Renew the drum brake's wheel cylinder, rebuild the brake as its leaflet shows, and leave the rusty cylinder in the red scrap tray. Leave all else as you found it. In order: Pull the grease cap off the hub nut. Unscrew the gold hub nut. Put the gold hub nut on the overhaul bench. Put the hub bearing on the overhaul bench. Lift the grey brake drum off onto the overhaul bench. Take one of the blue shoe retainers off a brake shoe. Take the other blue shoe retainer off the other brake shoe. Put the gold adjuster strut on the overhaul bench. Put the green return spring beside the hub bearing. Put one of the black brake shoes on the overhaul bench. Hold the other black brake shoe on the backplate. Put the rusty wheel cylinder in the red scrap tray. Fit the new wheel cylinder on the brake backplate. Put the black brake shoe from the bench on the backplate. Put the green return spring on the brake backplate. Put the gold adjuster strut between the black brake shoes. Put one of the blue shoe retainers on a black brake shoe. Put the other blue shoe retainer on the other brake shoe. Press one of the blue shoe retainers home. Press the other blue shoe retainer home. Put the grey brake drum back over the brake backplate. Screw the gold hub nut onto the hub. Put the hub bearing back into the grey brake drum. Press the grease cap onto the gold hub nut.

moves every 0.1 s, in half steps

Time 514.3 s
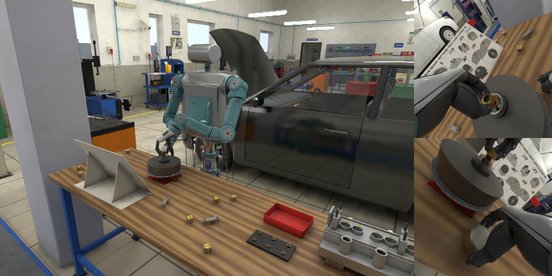C518 R435674647500600503432502427077t515501624i524592626m507592626e430623735 L438642606500600500590500544019t514471624i525436626m506438625e529617613

hold
R500476500 L500490502
R500450500500498500500 L502480500e497492486
R500424496500494500500 L512476491500502500500t504487497e509486472
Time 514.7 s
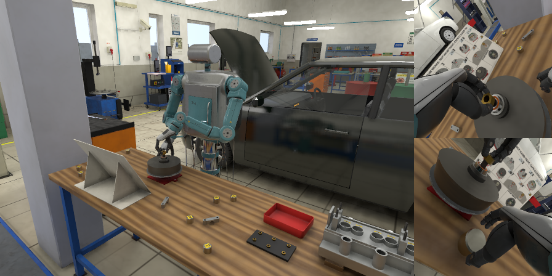C518 R436667647500600503433502426077t515501624i524592626m507592626e429622734 L438640606500600500590500544019t514471624i525436626m506438625e529616612

R501408488500488500500t500503500i500498500m500498500 L527480477e523488469
R501400474500480500500t500505500i500496500m500495500 L546492458500504500500
R502400462500474500500 L563504445500506500500
R505406444500474500500t500505500i500496500m500495500e470490422 L573514439500506500500
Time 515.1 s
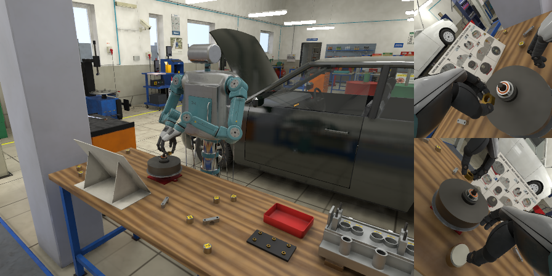C518 R436646641499600502445501417069t515505624i524589626m507588626e424621727 L449639596500600500591500541019t515472624i525436626m506439625e538614605

R505416428498474500500t500505500i500496500m500496500 L575522437500506500500
R506432414498472498500t500501500i500501500m500499500 L575532435500506500500
R506450404500472498500t500505500i500498500m500497499 L573538437502506500500
R507474398500474498500t500501500m500499500 L571544439502506500500
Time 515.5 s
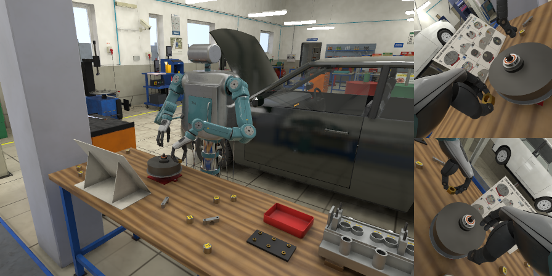C518 R437633622500600501463501407062t515509624i524587626m507585625e420618706 L465646583499600501593500536019t515472624i525436626m506439625e556611601

R507496402498474500500t500504500m500498500 L569550441500506500500
R504516422496480500500t500510500i499495500m500495500 L565556443500506500500
R503526446496486498500t500499500i500499500m500500499 L561560447500506500500t502486496i497511496m501503499
R501526470498490498500t500497500m500501500 L554566454500506500500
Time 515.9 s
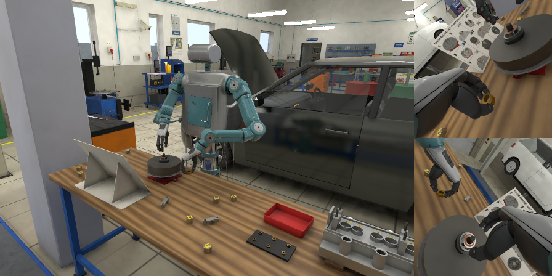C518 R438636607500600501476501403054t515514625i524583626m507582625e421614695 L478658571499600501595500532019t515472624i524436626m506439625e569607600

R501520486498494500500 L546566462498504500500
R500512494 L533556474498504500500
L521544483
L512532491
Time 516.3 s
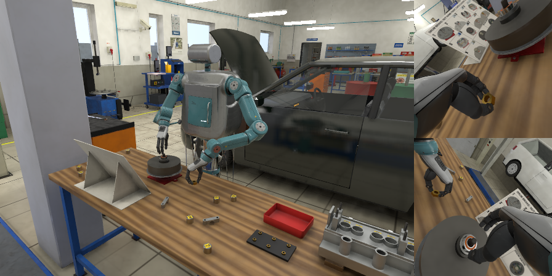C518 R438638606500600500478500403060t515509624i524584626m507584625e421614694 L485669566499600500596501529020t515472624i523436625m507439625e572607601

R500502502500500500500 L506522496500502498500
L502510498
R500500500 L500502500500500500500
hold
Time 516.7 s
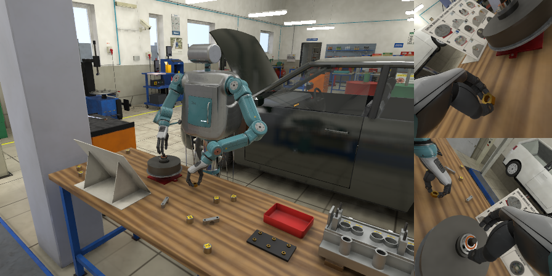C518 R438638606500600500478500402060t515509624i524584626m507584625e421614695 L485671566500600500596500529020t515472624i523436625m507439625e572607601

hold
hold
R498516500 L502510498502500502500
R498534502 L502522498506500506500
R498542502 L502524498
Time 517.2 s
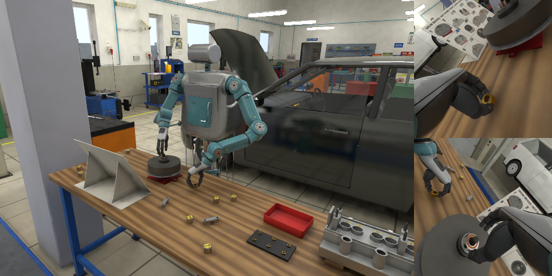C518 R438641606500600500478500402060t515509624i524584626m507584625e421615696 L485674565498600502596502529020t515472624i523436625m507439625e572607601

R500540500t500503500i500498500m500497500 L500522500t501489497i499508498m500502499
R500530500t500505500i500495500m500495500 L500516500t500496499i500503499m500501500
R500518500m500495500 L500510500t500501500i500499500m500499500
R500510500t500504500i500495500m500495500 L500506500t500501500i500499500m500499500
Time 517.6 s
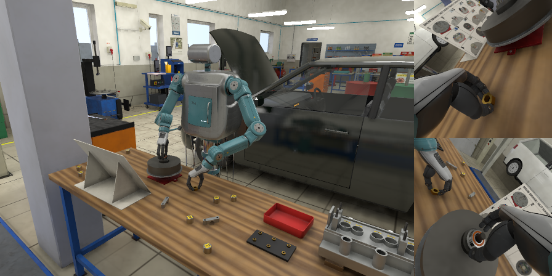C518 R438648606500600500478500402052t515513625i524580626m507580626e422616698 L486677565497600503596502529021t515473624i524435626m507438625e570608602

Rt500504500i500495500m500495500 Lt500502500i499498500m500498500
Rt500504500i500495500m500495500 Lt500502500i500498500m500497500
Rt500504500i500494500m500495500 Lt500506500i500494500m500492500
Rt500504500i500494500m500495500 Lt500509500i500491500m500489500
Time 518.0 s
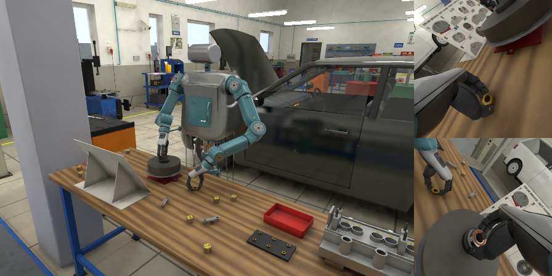C518 R438648606500600500478500402042t515517625i524575626m506574626e423616698 L485678565497600503596502529028t515476624i524432626m507434625e570608602

Rt500504500i500494500m500495500 Lt500506500
Rt500504500i500494500m500494500
Rt500500499i500494500m500499500 Lm500498500
R500500502t500504499i500498499m500497498 L500496500
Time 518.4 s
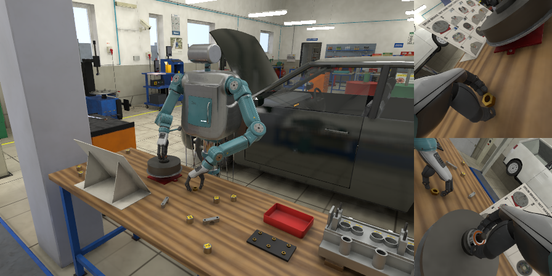C518 R438648606500600500478500402037t515519625i524570626m507572626e422616698 L485678565497600503596502529042t515482624i523425626m507425625e570608602

R500492502t501510499i499496499m500495498 L500476500500498500500
R500480502t501515497i499494498m500492497 L500456500502496502500t500502500i500498500m500497500
R500472500t501513498 L496448504512490507500t500508500i500492500m500492500
R500470500t501513497i499491498m499493498 L490448508519482513500t500513500i500487500m500487500
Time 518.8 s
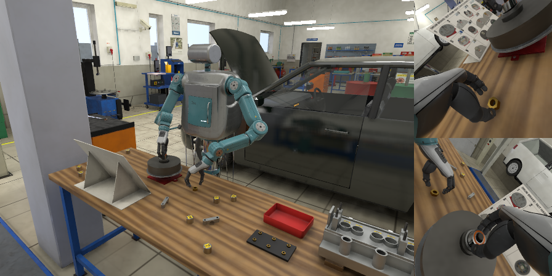C518 R438645606500600500478500403034t515521624i524570626m507570625e422616697 L485670566495600506594503533047t515484624i523422626m507422625e573606601

R500470500 L481450513523478515500t500517500i500483500m500483500
R500468500 L475450519525476515500t500518500i500482500m500482500
R494462502m500495499 L471454525525476517500t500518499i500482499m500482500
R482456507 L467462528525476517500t501513499m500487500
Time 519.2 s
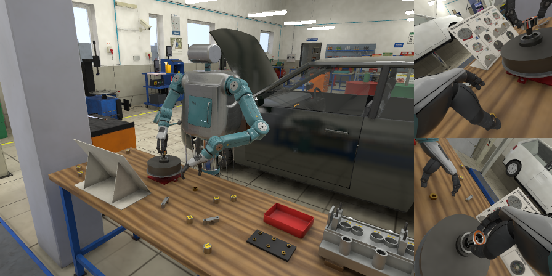C518 R437638606500600500478500403033t515521624i524569626m506569625e421614695 L480659570481596521587506549090t515505624i524400626m507401625e574607602

R455458518 L463468530525476517500
R431472529e453484530 L460472532525476517500
R416502536e452488550 L458480534525476517500t500501500
R414532536e461496562 L458484536525476515500
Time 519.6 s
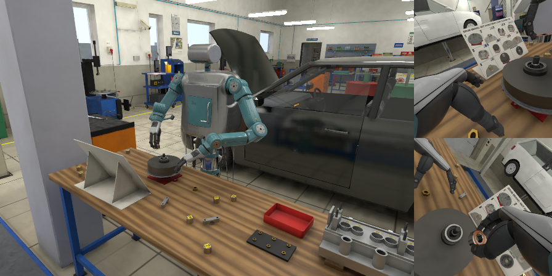C518 R424633612500600500478500402033t515521624i524569626m506569625e412611701 L471653577464587534576506565096t515512623i524395624m507394625e572612607

R422556534 L458490536525476515500
R430570531 L460494534523478515500
R441582525 L469504529517482513500
R451588522 L477512519512488509500
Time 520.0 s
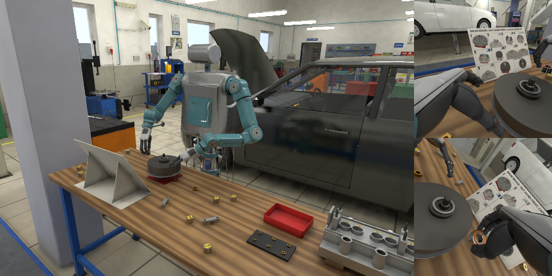C518 R409647618500600500478500402033t515521624i524569626m506569625e409612713 L462651585450576541564501577096t515513623i524395624m507394625e567618615

R463590516 L488518509506494504500
R473588511 L496516504502498502500
R484572507 L502512500
R492552506 L502504500
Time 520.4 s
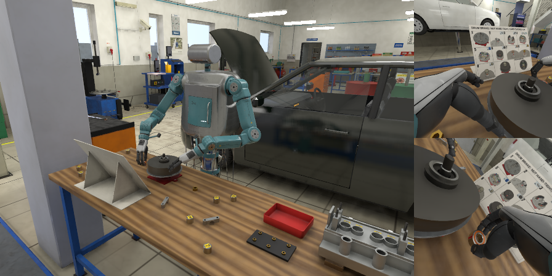C518 R403665621500600500478500402033t515521624i524569626m506569625e411614717 L460654586447574541562500579096t515512623i524395624m507394625e566619618

R498536502
R500522500
R500508500
R500502500
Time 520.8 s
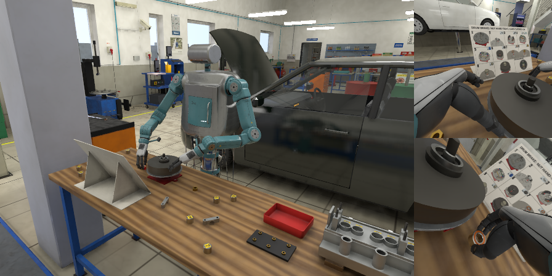C518 R402671621500600500478500402033t515521624i524569626m506569625e412615717 L460654586447574541562500579096t515512623i524395624m507394625e566619618

hold
hold
hold
R502506500498500504500
R502514498498500508500
